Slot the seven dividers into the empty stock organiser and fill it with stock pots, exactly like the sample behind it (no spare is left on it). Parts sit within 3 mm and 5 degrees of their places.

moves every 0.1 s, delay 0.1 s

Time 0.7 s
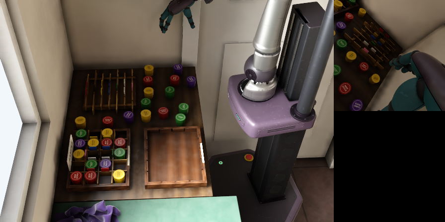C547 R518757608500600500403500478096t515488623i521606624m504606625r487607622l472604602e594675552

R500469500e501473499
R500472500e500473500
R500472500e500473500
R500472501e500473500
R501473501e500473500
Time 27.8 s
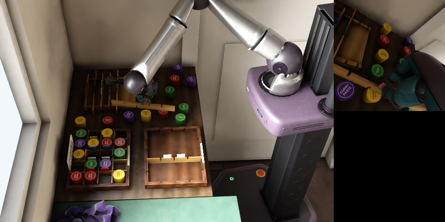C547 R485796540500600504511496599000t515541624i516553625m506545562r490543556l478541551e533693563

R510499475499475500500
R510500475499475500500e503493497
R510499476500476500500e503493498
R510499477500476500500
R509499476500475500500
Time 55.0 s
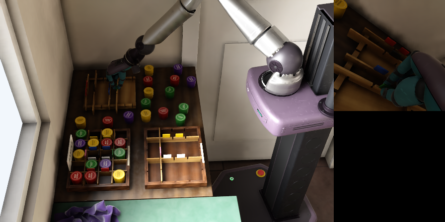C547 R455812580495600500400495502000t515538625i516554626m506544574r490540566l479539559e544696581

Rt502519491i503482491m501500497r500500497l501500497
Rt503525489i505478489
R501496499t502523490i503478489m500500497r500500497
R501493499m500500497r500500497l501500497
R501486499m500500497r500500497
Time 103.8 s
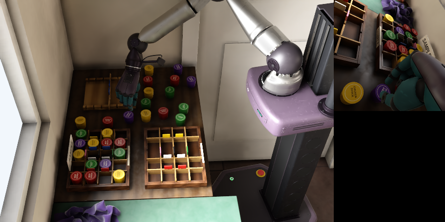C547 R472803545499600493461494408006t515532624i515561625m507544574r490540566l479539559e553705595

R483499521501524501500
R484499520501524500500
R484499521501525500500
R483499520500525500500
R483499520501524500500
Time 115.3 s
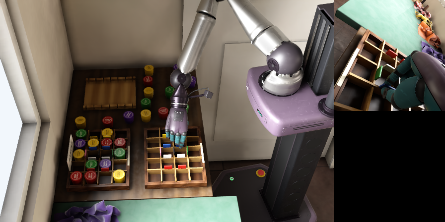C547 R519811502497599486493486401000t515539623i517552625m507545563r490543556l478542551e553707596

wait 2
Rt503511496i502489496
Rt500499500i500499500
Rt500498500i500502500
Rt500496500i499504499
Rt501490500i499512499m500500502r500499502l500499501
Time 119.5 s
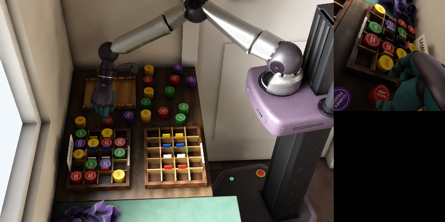C547 R451807535500600499479499402031t515516625i515578625m506544574r490540566l479539559e532720579

hold
R501500500
hold
hold
R502505500
R502511500500500499500
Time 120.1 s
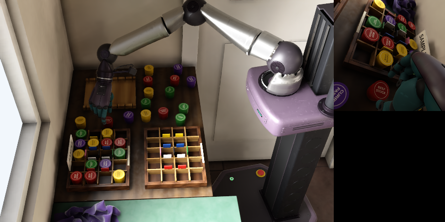C547 R450809535500600500478500402031t515516625i515578625m506544574r490540566l479539559e532721578

R502514500
R501513500
R501509500
R501505500
hold
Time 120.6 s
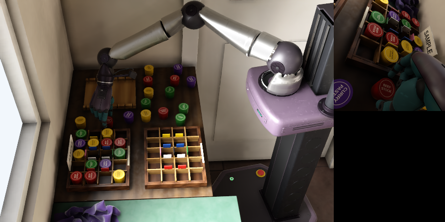C547 R450814535501600500478500402031t515516625i515578625m506544574r490540566l479539559e531724578

hold
hold
Rt500506500i500495501
hold
hold
Rt500506500i500493500
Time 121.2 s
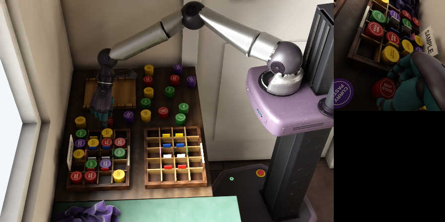C547 R450814535501600500478500402023t515521625i515574626m506544574r490540566l479539559e531725578

Ri500493499
Rt500502499i500497499
Rt500506498i501493498m500500499r500500499l500500499
Rt500507498i501493499m500500497r500500497l500500497
hold
R501497500m500500497r500500497
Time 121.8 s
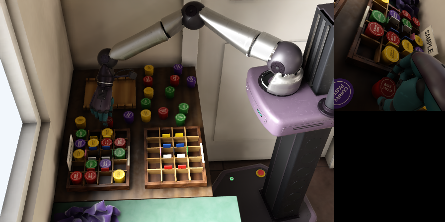C547 R450814535501600500478500402021t515522624i515572626m506544571r490540563l478539557e531725578

R501494500t501506499m500500497r500500497l501501498
R501487500
R501480499m500500497r500501498l500501498
R502469499
R503461497500502500500
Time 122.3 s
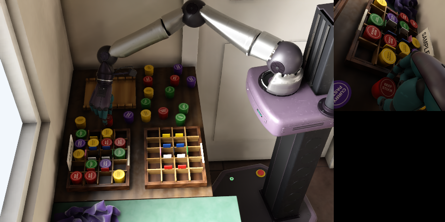C547 R450808535500600500478500402021t515522624i515572626m506544567r490541560l478541554e532721578

R509463491500506500500r500501499l500500499
R515470484500510500500
R523483476500516500500
R529491469500520500500
R533497466500523500500
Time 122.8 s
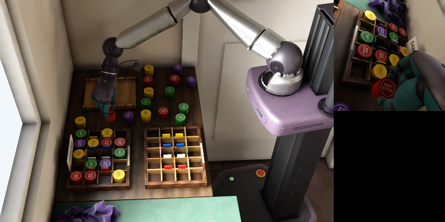C547 R456797528501600500463500407021t515522624i515572626m506544567r490541559l478541553e538705580

R535499464500524500500
R535499464500524500500
R535499464500524500500
R535499464500524501500
R535499464500524501500
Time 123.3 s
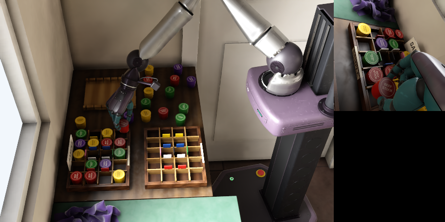C547 R472797511501600500430500428021t515522624i515572626m506544567r490541559l478541553e542686570

R535499464500524501500
R534499465500524500500
R534499465500524500500
R533498465500524500500
R533498465501524500500
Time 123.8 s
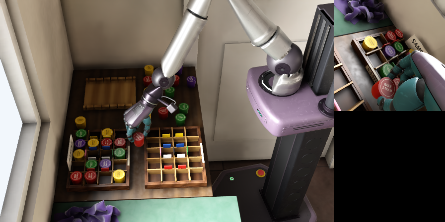C547 R485798497501600499411500453021t515522624i515572626m506544567r490541559l478541553e544670541

R533498465501524500500
R534498465501524501500
R534498465501524501500
R534498465501524500500
R533498465501524500500e550501421
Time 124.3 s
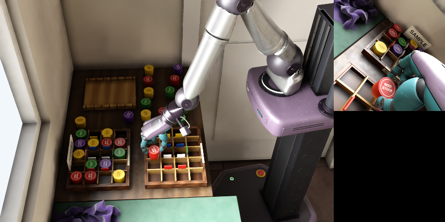C547 R498797482501600500401500487021t515522624i515572626m506544567r490541559l478541553e556664504

R531499467500522500500e548505433
R527501472500519500500e541507448
R519505481500513500500e526508465
R511507490
R505507496
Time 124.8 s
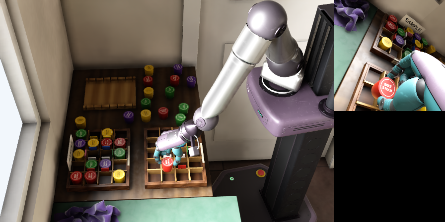C547 R508798472500600500401500512021t515522624i515572626m506544567r490541559l478541553e571666484

hold
hold
R502500501
hold
hold
R501506502
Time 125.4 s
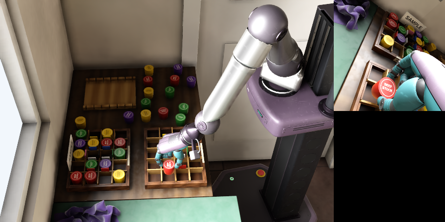C547 R508799471500600500401500513021t515522624i515572626m506544567r490541559l478541553e571667483

R500513503
R500520503
R500523502
R501522501
R501519501
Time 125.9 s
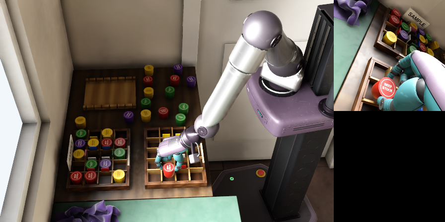C547 R508806472500600500401500513021t515522624i515572626m506544567r490541559l478541553e565672480

R501515501
R501511501
R501506501
hold
hold
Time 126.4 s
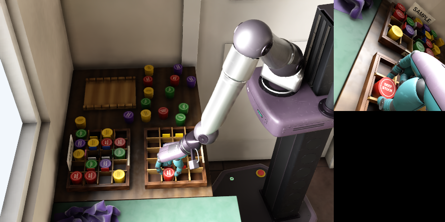C547 R508811472500600500401500513021t515522624i515572626m506544567r490541559l478541553e562675479

R501501502
hold
hold
Rt500503500i500497500
Rt500501500i500501500
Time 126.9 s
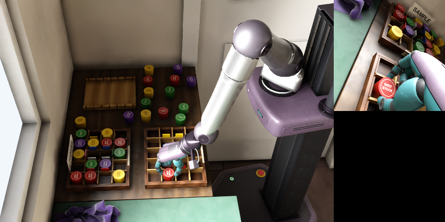C547 R508811472500600500401500512022t515522624i515572626m506544567r490541559l478541553e562676479

Rt500498500i500502500
Rt500496500i500504500
Rt500494500i500506500m500500502r500500502l500500501
Rt500494500m500500504r500498503l500500502
Rt500497500m500500505r500498503l500500503
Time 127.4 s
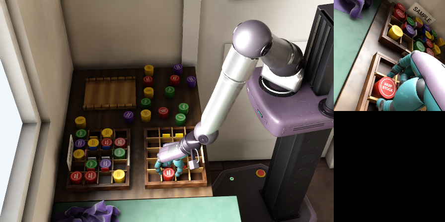C547 R508812472500600500401500513030t515516625i515578626m506544569r490541561l478541554e561676479

R501500501m500500505r500498503l500500503
R501496501i500499500r500500502
R501489501t500501500m500500502r500500502l500500502
R500481502r500501503l501499502
R500476505
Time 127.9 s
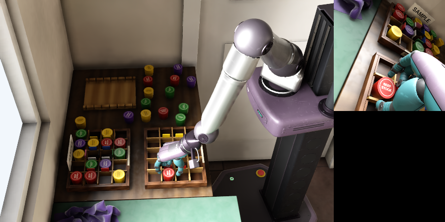C547 R508809472500600500401500513031t515515625i515579626m506544574r490539564l478540558e564674480

R498478513
R496486525l500499501
R493494540500499500500
R490498552
R489499561500499500500
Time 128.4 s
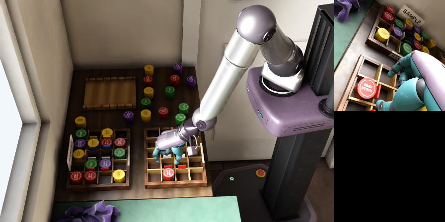C547 R506803483500600500401500512030t515516625i515579626m506544574r490540566l478539560e561668489

R488499565500499500500
R488499567500498500500
R488500568
R488500568
R488499568500499500500
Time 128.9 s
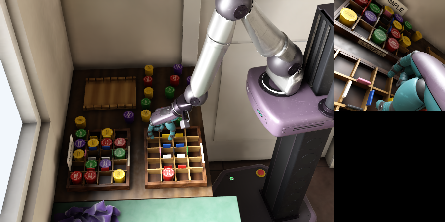C547 R501804511500600500401500510030t515516625i515579626m506544574r490540566l478539560e550666513

R488499568
R487499568500498500500
R487499568
R488500568
R488500568500499500500
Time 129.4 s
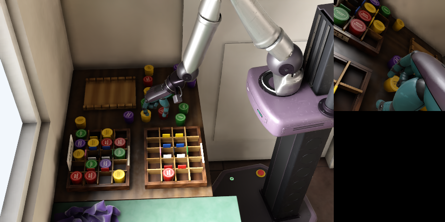C547 R495803539501600500400501508030t515516625i515579626m506544574r490540566l478539560e547667539

R488500568
R488499568500498500500
R488499567
R490502561
R492508552
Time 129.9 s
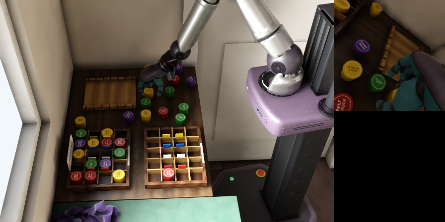C547 R490804567501600500400501506030t515516625i515579626m506544574r490540566l478539560e554672566

R494512537
R497514523500499501500
R499511511
R500507504
hold
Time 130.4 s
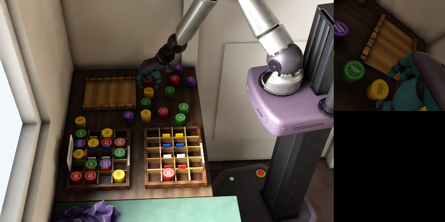C547 R488809577500600500400500505030t515516625i515579626m506544574r490540566l478539560e556678578

hold
hold
R501500498
R501501497500501500500
R501504496
R502507497
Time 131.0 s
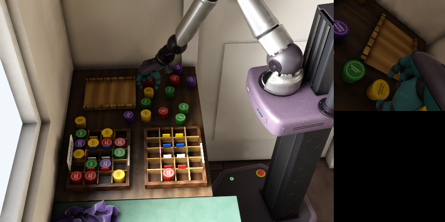C547 R488809576500600500400500505030t515516625i515579626m506544574r490540566l478539560e554679576

R502510499
R501510500
R501508500
R501505500
hold
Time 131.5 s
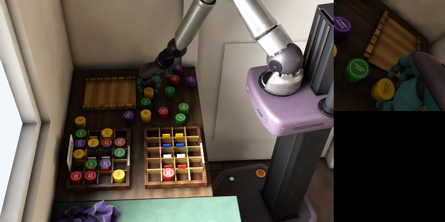C547 R488813576500600500400500506030t515516625i515579626m506544574r490540566l478539560e552681577

hold
hold
Rt500505500i500494500
hold
Rt500505500i500494500
Rt500504500i500493500
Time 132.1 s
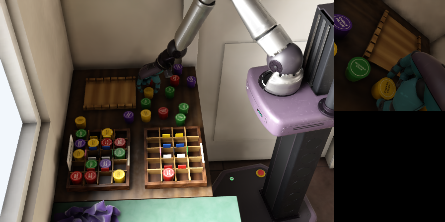C547 R488814576500600500400500506024t515520625i515574626m506544574r490540566l478539560e551681576

Rt500504500i500493500
Rt500503499i500496499
Rt500506499i501494498m500500498r500500497l501501498
R501497500m500500497
R501494500t501508499i501492499m500500497r500500497l501500497
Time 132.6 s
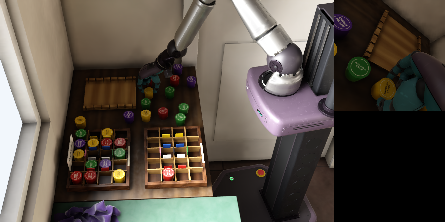C547 R488814576500600500400500506022t515520624i515571625m506544573r490540565l479539559e552681577

R501486500m500500497r500500497l500500498
R501479499
R501468498m500500497r500500497l500500498
R502461495500502500500
R503463488500506500500m500500497r500501498l500501498
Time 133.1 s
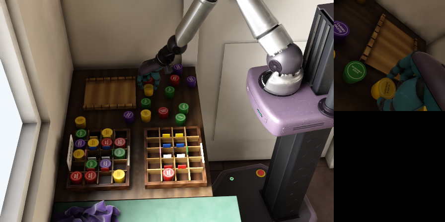C547 R488804576500600500400500506022t515520625i515571626m506544568r490540560l479539555e557675575

R503472477499512500500
R503484467499517500500
R503492462500520500500
R504496460501522500500
R504497460501523500500
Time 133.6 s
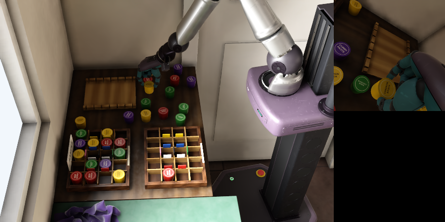C547 R489798565501600499403501526022t515520625i515571626m506544566r490541559l478541554e551666547

R504498460501523500500
R505498461501522500500
R505499462501522500500
R504499462501521500500
R503499462500521500500
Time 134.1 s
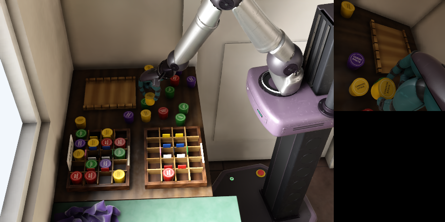C547 R491797548501600499417501556022t515520625i515571626m506544566r490541559l478541554e549668507

R503499460500522500500
R504499458500523500500
R503498456501523501500
R503497454501524501500
R503497454501524501500
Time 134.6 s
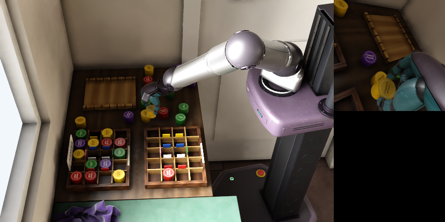C547 R492797531501600499440501580022t515520625i515571626m506544566r490541559l478541554e564692464

R504498454501525500500e544568448
R505499455501525500500e536556464
R505499455500525499500e526546476
R505499456500525499500
R505499457500525499500
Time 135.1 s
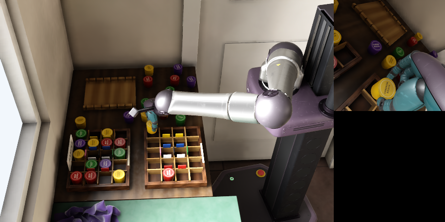C547 R493797511499600500472500596022t515520625i515571626m506544566r490541559l478541554e578715447

R505500459500524499500
R505501463500521499500
R504503474500516499500
R502507485499510500500
R501507494499505500500
